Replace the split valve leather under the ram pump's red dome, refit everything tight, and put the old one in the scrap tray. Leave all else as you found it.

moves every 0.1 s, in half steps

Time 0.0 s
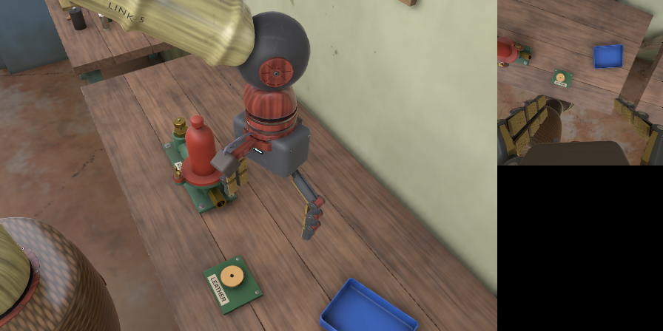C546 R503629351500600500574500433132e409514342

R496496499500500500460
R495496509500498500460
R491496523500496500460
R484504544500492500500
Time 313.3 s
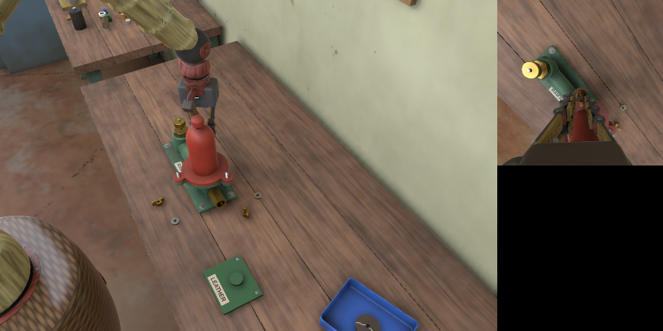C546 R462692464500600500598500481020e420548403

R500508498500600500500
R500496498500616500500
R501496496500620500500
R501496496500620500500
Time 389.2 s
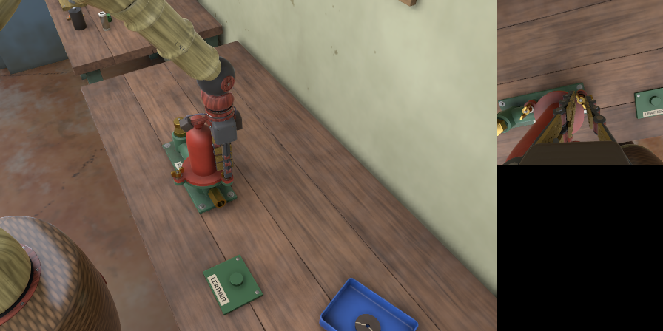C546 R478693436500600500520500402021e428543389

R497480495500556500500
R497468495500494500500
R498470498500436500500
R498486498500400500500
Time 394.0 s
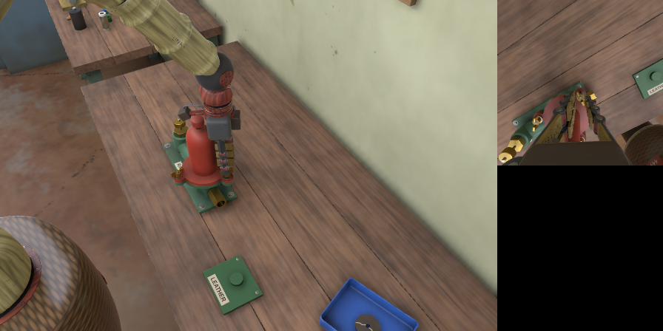C546 R477689436501600500505500400020e426541387

R500494498500390500500
R500500500500382500500
R500498500500380500500
R500496498500380500500
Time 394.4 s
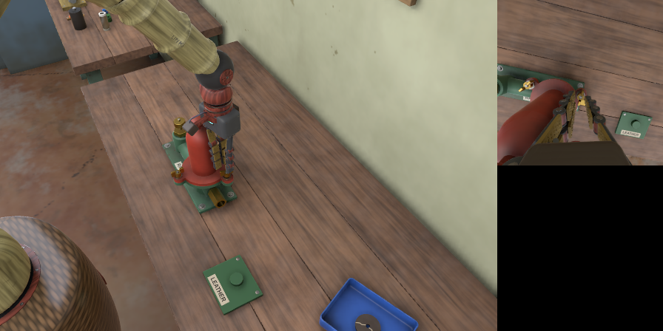C546 R477689436500600500575500434020e426541387

R501496496500380500500
R499496496500380500500
R498498498500380500500
R498496498500380500500
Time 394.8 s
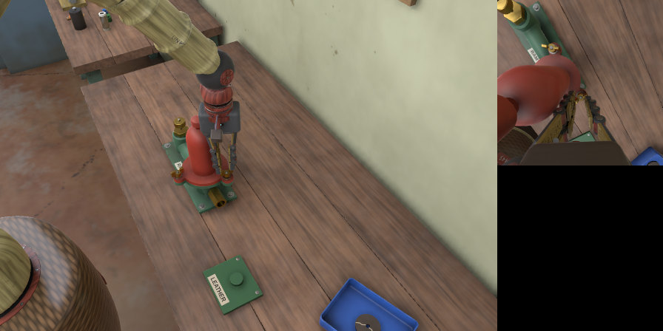C546 R477689436500600500599500512020e426541387

R500496498500382500500
R500496498500382498500
R500498498500380498500
R498498498500380500500
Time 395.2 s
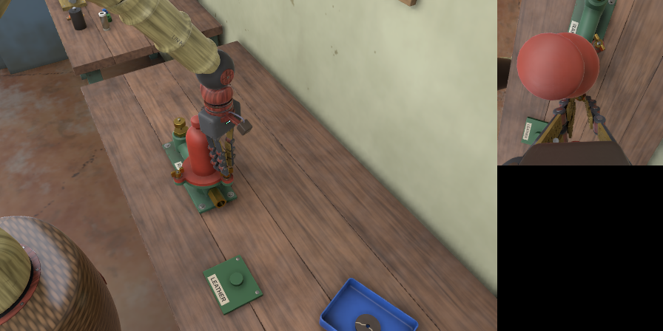C546 R477689436500600500558500581020e426541387

R498496498500380500500
R498496498500380500500
R499506496500414500500
R500522498500474500500
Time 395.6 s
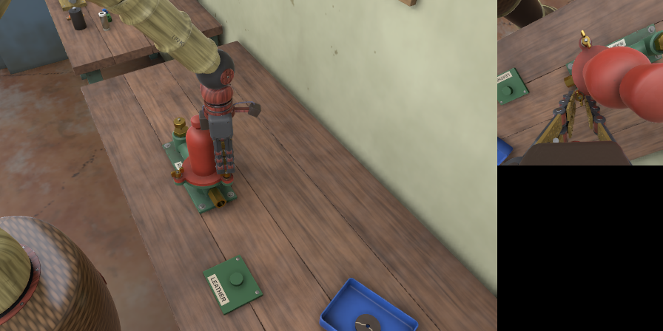C546 R477689436500600500485500599020e426541387

R500526498500538500500
R500516498500586500500
R498502498500612498500
R498496498502620498500
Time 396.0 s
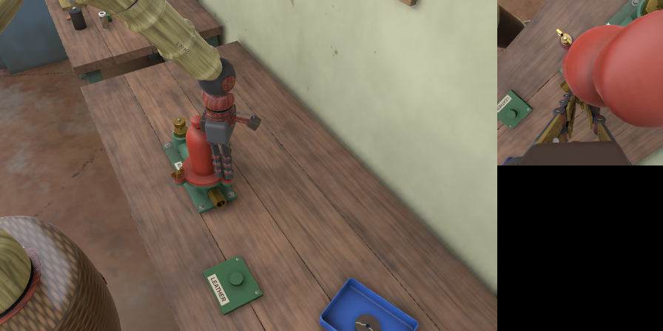C546 R478694436500600500532501595020e428544389

R498496498502620500500
R500496498500620500500
R500496500500620500500
R500496500500620500500
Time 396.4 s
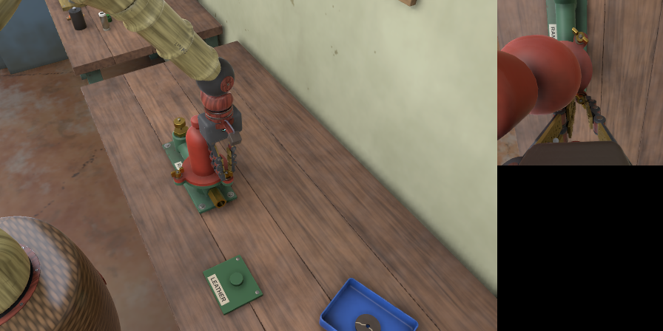C546 R477693436500600500592500540021e428544389

R500496498502620500500
R500496498500618500500
R501496496500618500500
R501498496500620500500
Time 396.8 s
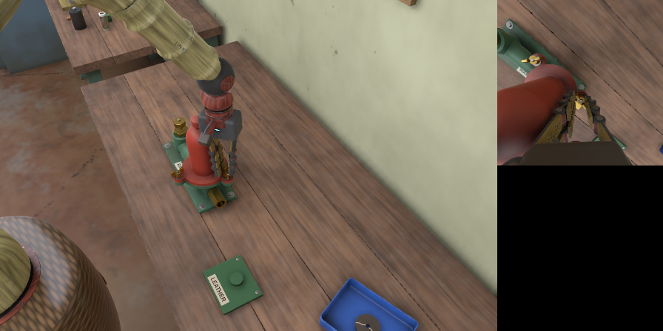C546 R477693436500600500591500459021e428544389

R499498496502620500500
R499498496500620500500
R499498496500620500500
R499498496500620500500
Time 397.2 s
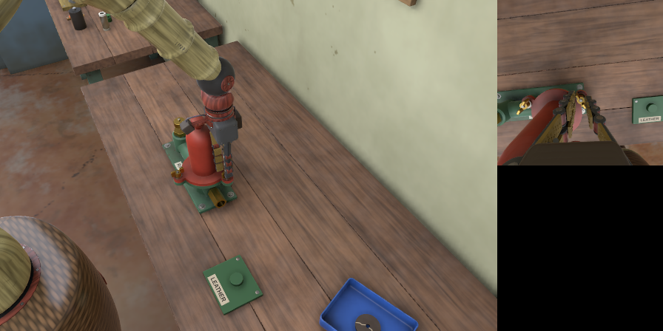C546 R478693436500600500530500405021e428544389

R497488495500586500500
R497472495500526500500
R499468496500462500500
R500478498502414500500
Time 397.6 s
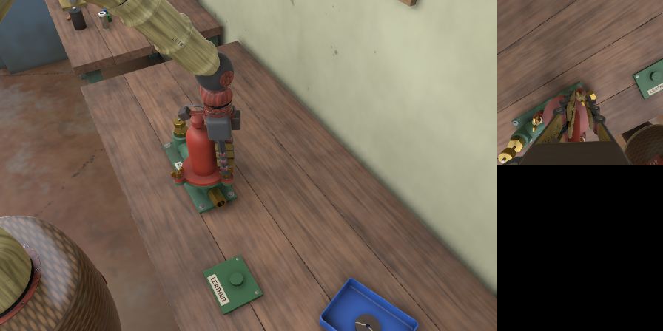C546 R477690436501600500505500400020e426541387

R500494498500390500500
R502498500500382500500
R500498500500380500500
R498496498500380500500
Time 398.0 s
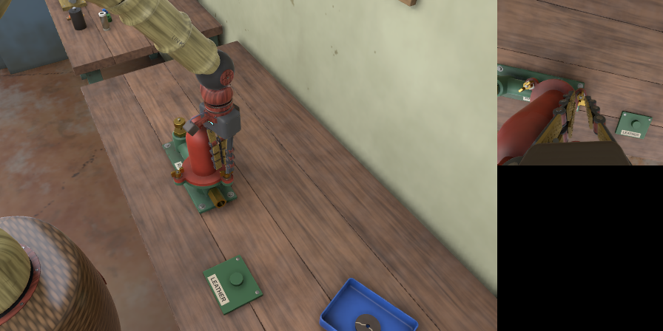C546 R477689436500600500575500434020e426541387

R499496496500380500500
R499496496500380500500
R500498498500380500500
R500498498500380498500
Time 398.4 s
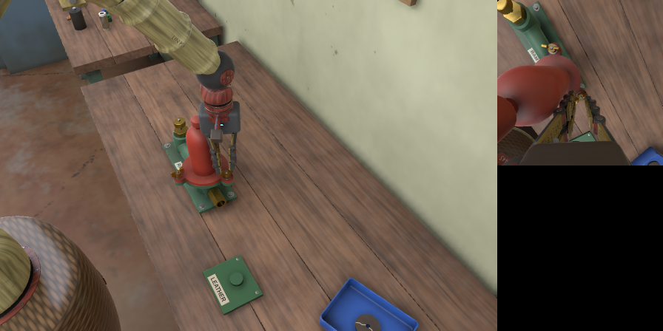C546 R477689436500600500599500512020e426541387

R500498498500380498500
R498496498500380500500
R498496498500380500500
R498496498500382500500
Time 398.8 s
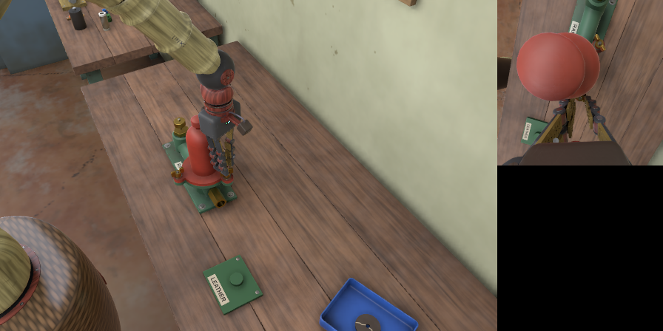C546 R477689436500600500558500582020e426541387

R499498496500382500500
R500496498500380500500
R500496498500404498500
R500496498500450498500
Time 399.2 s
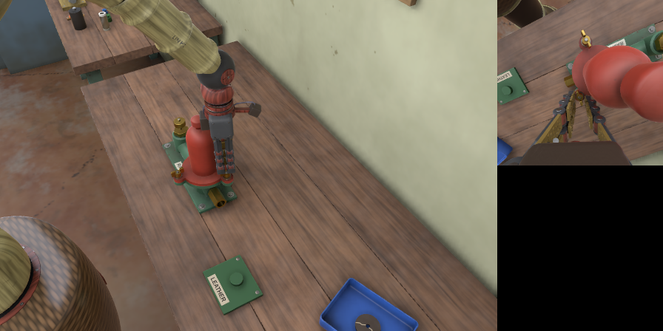C546 R478689436500600500483500599020e426541387

R499498496500486500500
hold
hold
hold
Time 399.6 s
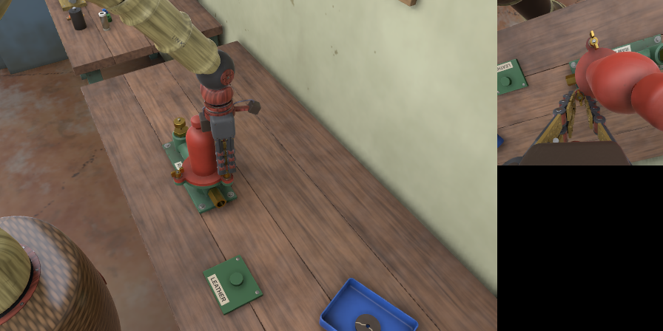C546 R477689436500600500477500597020e426541387

hold
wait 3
R499514496500516500500
R499528496500538500500
R499524496500572500500
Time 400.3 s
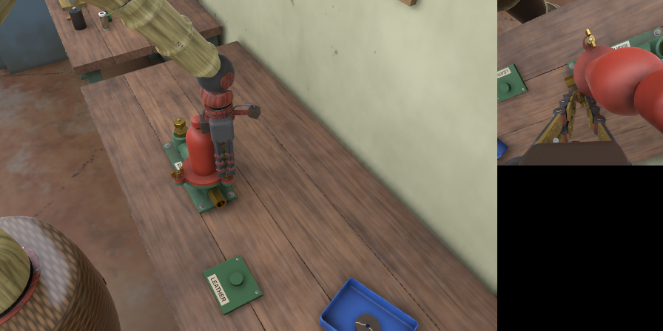C546 R477692435500600499489500599020e427543388

R502506500502600500500
R500496498502616500500
R498496498500618498500
R500496498500620500500
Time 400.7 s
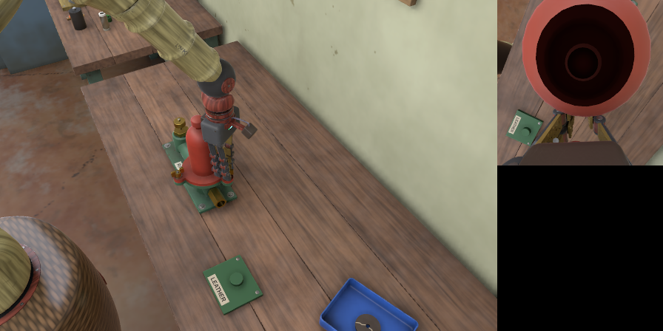C546 R477694435500600500559500580021e428544388

R500496500500620500500
R500496498500620500500
R500496498500620500500
R500496498502620500500
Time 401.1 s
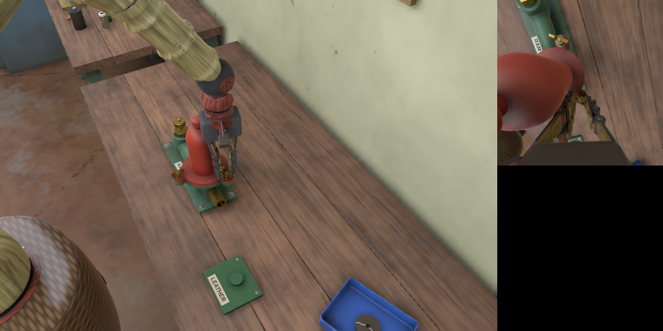C546 R477694436500600500600500510021e428544389

R500496498502620500500
R501496496500620500500
R501496496500620500500
R501496496500620500500
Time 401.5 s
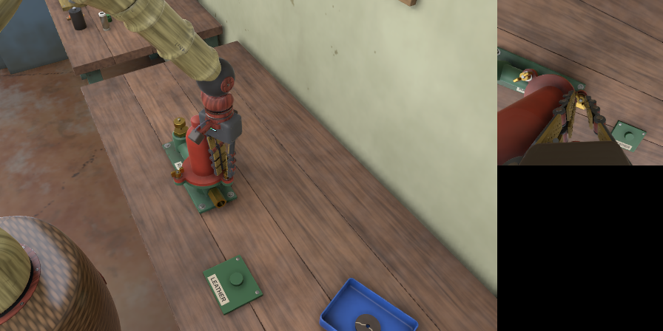C546 R477694436500600500574500432021e428544389

R499496496500620500500
R499498496500618500500
R499494496500608500500
R499480494500556500500
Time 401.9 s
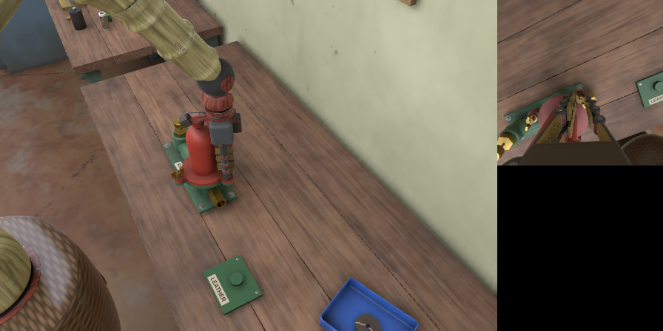C546 R478694436500600500502500400021e428544389

R499468494500494500500
R499472496500436500500
R498488498500400500500
R500498500500384500500
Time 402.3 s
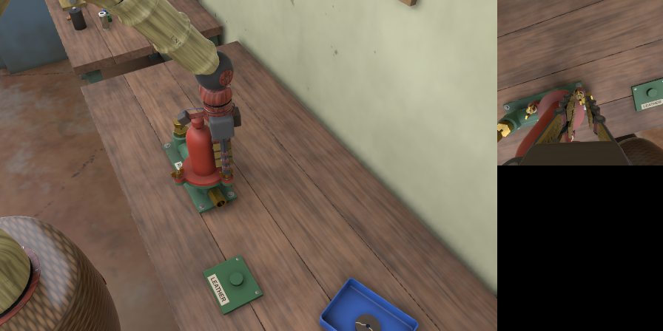C546 R477689435500600500532500405020e426541387

R502498500500380500500
R500496498500380500500
R499496496500380500500
R499496496500380500500
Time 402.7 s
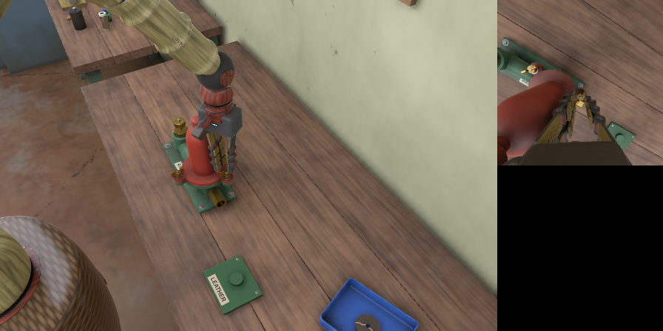C546 R477689436500600500592500461020e426541387

R498498498500380500500
R500498498500380500500
R500498498500382500500
R500496498500382498500
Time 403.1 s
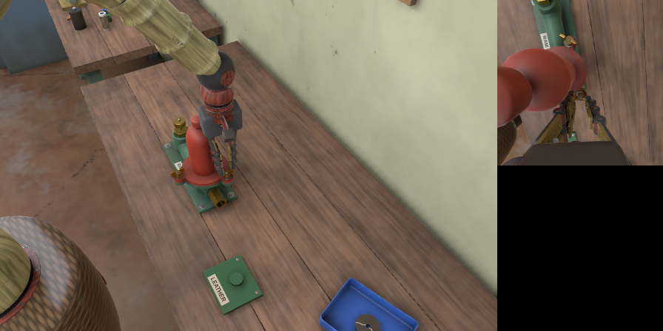C546 R478690436500600500591500542020e427541387

R498496498500380498500
R498496498500380500500
R498496498500380500500
R500498498500380500500
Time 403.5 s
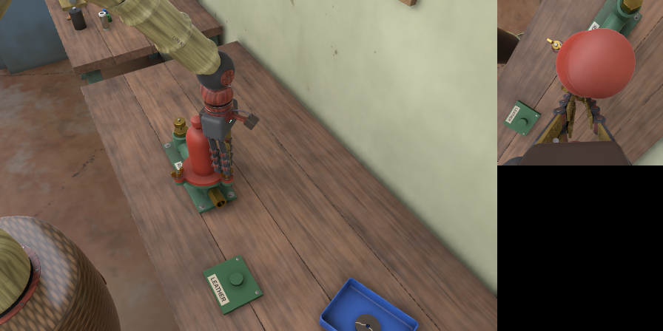C546 R477689436500600500530500595020e426541387

R498498498500388500500
R498498498500428500500
R498496498500470500500
hold
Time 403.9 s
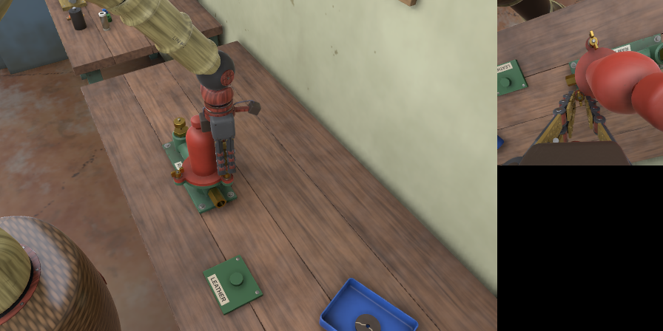C546 R477690436500600500477500597020e426541387

hold
hold
R500514498500516500500
R500528498500538500500
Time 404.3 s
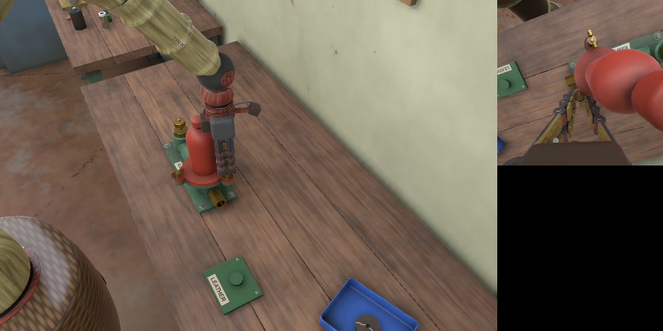C546 R477691436500600500484500599020e427542388

R499524496500572500500
R500506498502600498500
R500496498502616498500
R498496498500620500500
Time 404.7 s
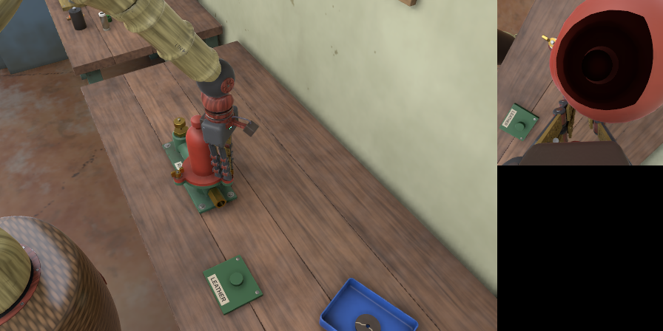C546 R477694435500600500551500586020e428544388

R500496498500620500500
R500496500500620500500
R500496498500620500500
R500496498500620500500
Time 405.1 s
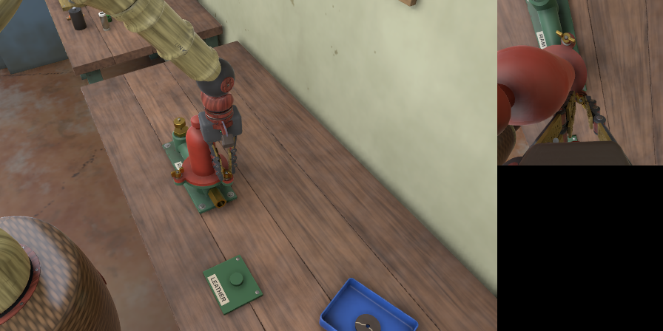C546 R477694436500600500598500520021e428544389

R500498498502620500500
R501498496502620500500
R501496496500620500500
R501496496500620500500
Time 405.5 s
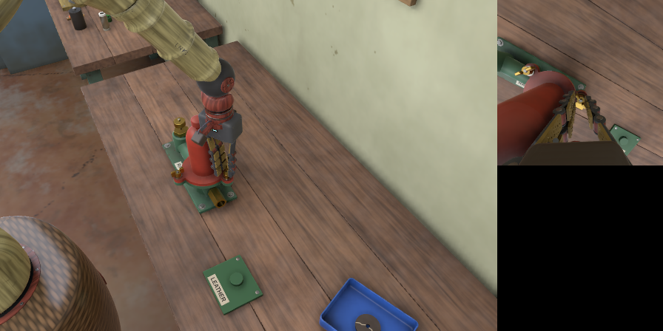C546 R477694436500600500580500441021e428544389

R501496496500618500500
R499498496500618500500
R499498496500620500500
R499494496500610500500
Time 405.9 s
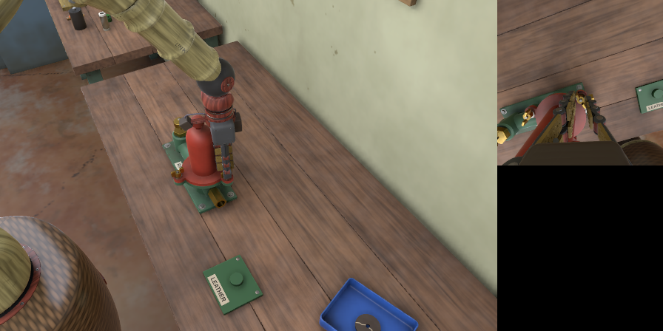C546 R478694436500600500510500401021e428544389

R499480494500558500500
R499468494500494500500
R499470496500434500500
R498486498500400500500
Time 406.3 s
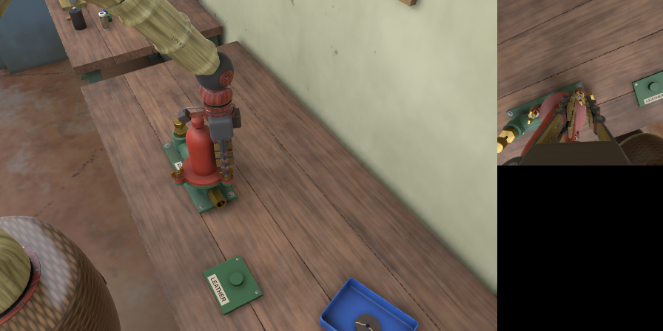C546 R477689435500600500523500403020e426541387

R500498500500384500500
R502500500500380500500
R500498498500380500500
R499496496500380500500
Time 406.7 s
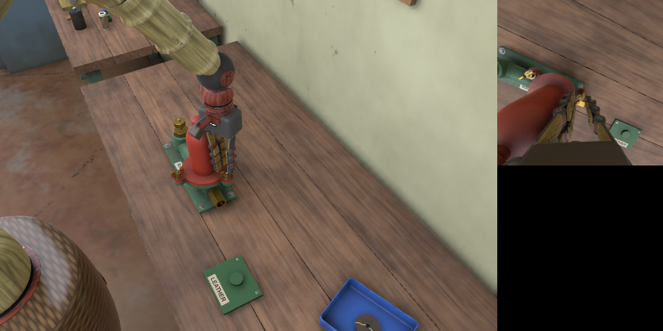C546 R478690436500600500587500451020e426541387

R499496496500380500500
R498496498500380500500
R500498498500380500500
R500498498500380498500
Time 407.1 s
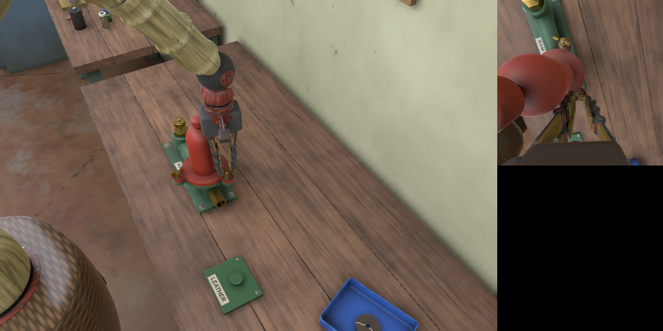C546 R478690436500600500595500532020e427541387

R500498498500380498500
R498496498500382500500
R498496498500382500500
R498496498500380500500
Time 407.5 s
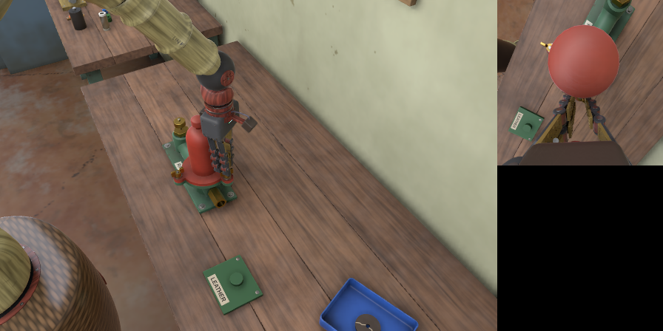C546 R477690436500600500540500592020e427541387

R498498498500380500500
R500500498500388500500
R500514498500428500500
R499528496500470500500
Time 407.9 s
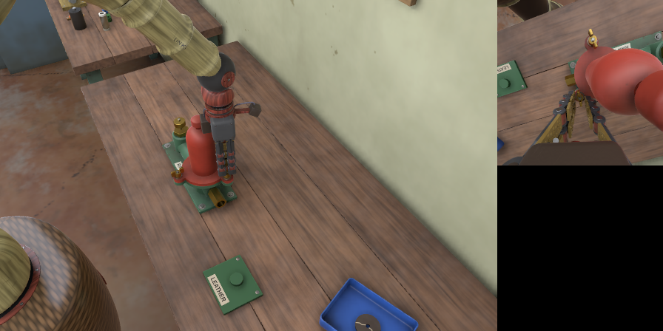C546 R478692436499600500478500597020e427542388

R499530496
R500520498
hold
hold
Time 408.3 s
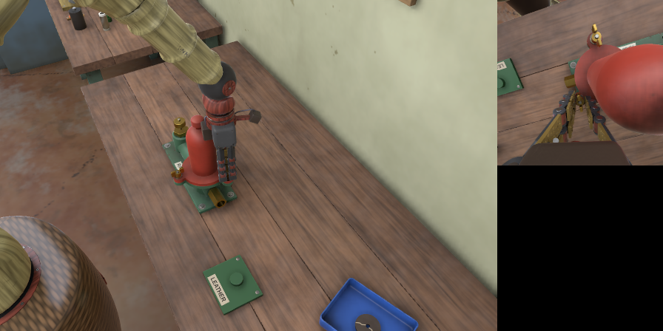C546 R478696436499600500477500597020e429545389

R498496498
R498498498500500498488
hold
hold
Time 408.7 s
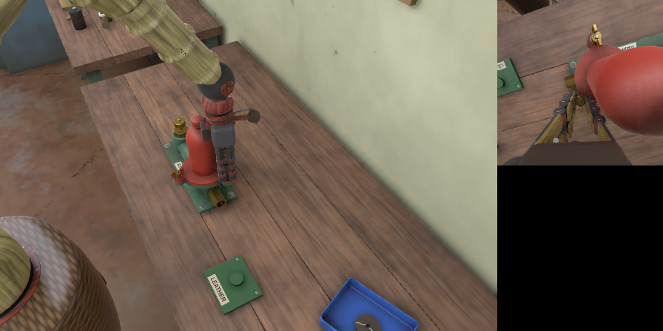C546 R477696436500600500477500597019e429545389

hold
hold
hold
hold
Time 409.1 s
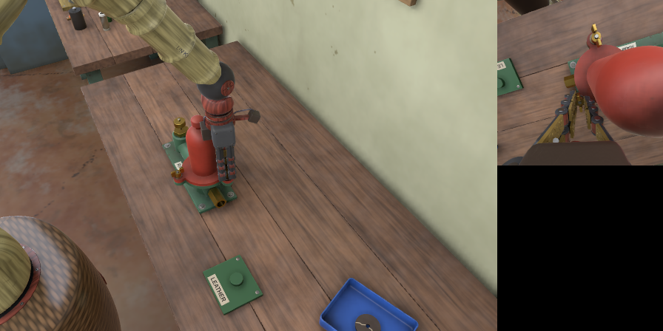C546 R477696436500600500477500597015e429545389

hold
hold
hold
hold
hold
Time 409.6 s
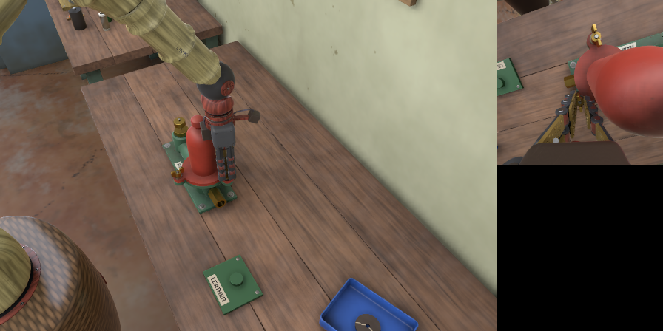C546 R477696436500600500477500597014e429545389

R501496496500528500500
R501496496500556500500
R501496496500572500500
R501496496502574500500
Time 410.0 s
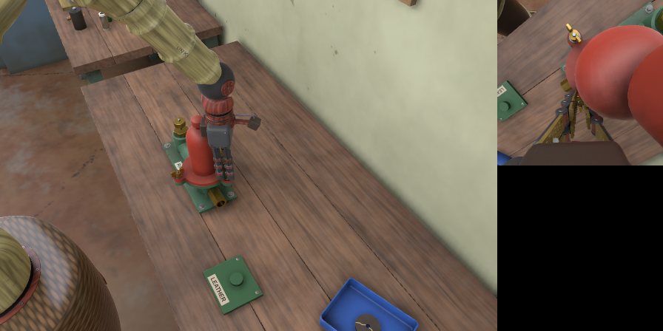C546 R477696436500600500514500599014e429545389

R499496496502570500500
R499496496500564500500
R499496496500562500500
R499496496500562500500
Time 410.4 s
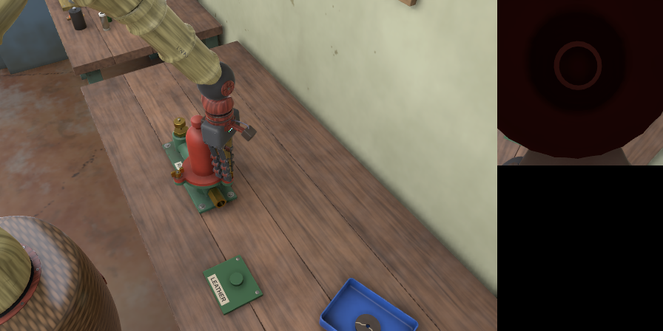C546 R478696436500600500556500583014e429545389

R499496496500560500500
R499496496500560500500
R499496496500560500500
R499496496500562500500
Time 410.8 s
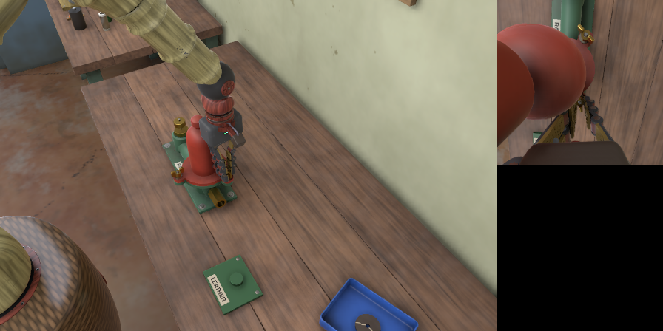C546 R478696436500600500585500553014e429545389

R499496496500562500500
R497496495500562502500
R497496495502562502500
R497496495502560500500
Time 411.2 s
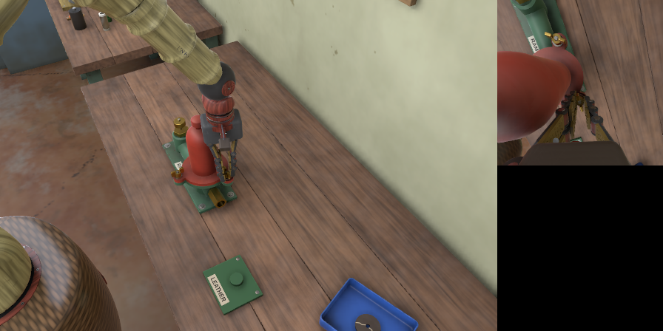C546 R478696436500600500599500514014e429545389

R498496498500488500500
hold
hold
hold
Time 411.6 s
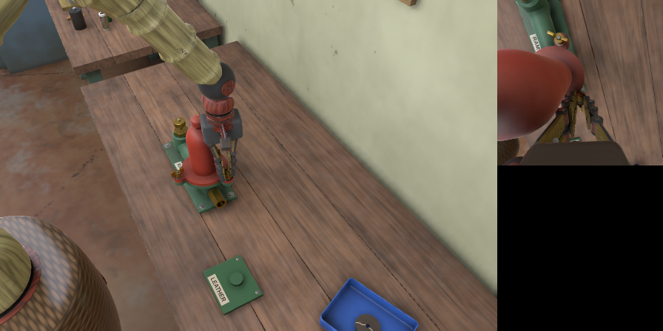C546 R478696436500600500597500523014e429545389

hold
R499496496500498500510
R499496496500498500507
hold
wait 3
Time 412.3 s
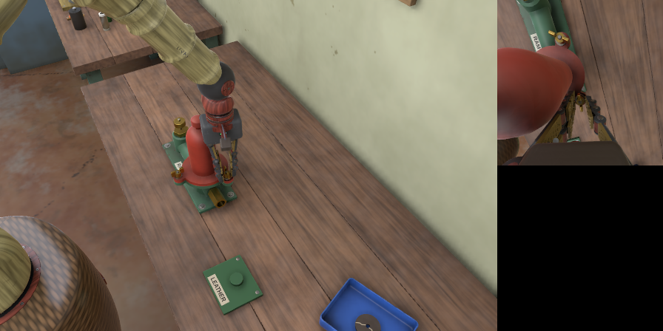C546 R477696435500600500597500523021e429545389

hold
hold
R500498500
hold
